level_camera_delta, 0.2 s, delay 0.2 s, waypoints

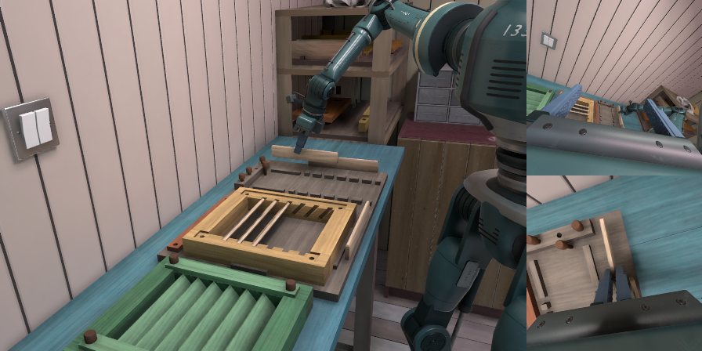R 95 445 1288, -31 94 14, 43 0 90, 8. L 280 -45 700, -75 18 63, 55 -35 76, 110. Base. Camera 529, -1 38 92, 100 4 0

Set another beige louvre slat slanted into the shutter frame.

R496459446510479503492 L500500500 B500500500
